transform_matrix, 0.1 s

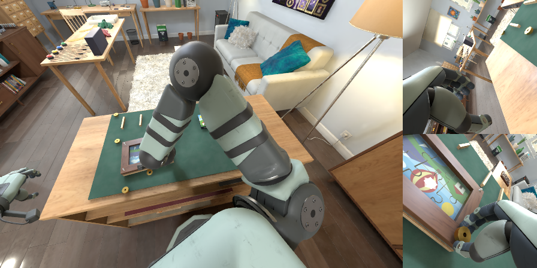R 441 -81 58, -1 -1 -100, 92 -38 -1, 19, tips 12 22 104, 21 53 106, 6 53 105, -8 35 47. L 523 328 158, 41 10 -91, -89 27 -37, 47, tips 12 -10 104, 17 -69 105, 3 -69 105, -11 -69 102. Base. Head -34 52. Camera 116 -40 600, 51 -34 -79, -56 -83 0
right matrix: 0.382 0.924 -0.011 0.441 0.924 -0.382 -0.006 -0.081 -0.009 -0.008 -1.000 0.058; gripper: 0.019; thumb: 0.012 0.022 0.104; index: 0.021 0.053 0.106; middle: 0.006 0.053 0.105; ring: -0.008 0.035 0.047
left matrix: -0.203 -0.891 0.406 0.523 -0.959 0.265 0.102 0.328 -0.199 -0.369 -0.908 0.158; gripper: 0.047; thumb: 0.012 -0.010 0.104; index: 0.017 -0.069 0.105; middle: 0.003 -0.069 0.105; ring: -0.011 -0.069 0.102
base: 0.000 0.000 0.000
head: -0.589 0.911

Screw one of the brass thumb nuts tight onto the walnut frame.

right matrix: 0.764 0.645 -0.007 0.441 0.645 -0.764 -0.008 -0.081 -0.010 0.001 -1.000 0.057; gripper: 0.004; thumb: 0.015 0.034 0.101; index: 0.019 0.046 0.104; middle: 0.005 0.048 0.103; ring: -0.008 0.035 0.048
left matrix: -0.204 -0.891 0.406 0.523 -0.959 0.266 0.102 0.329 -0.199 -0.368 -0.908 0.158; thumb: 0.012 -0.009 0.105; index: 0.018 -0.070 0.105; middle: 0.003 -0.069 0.106
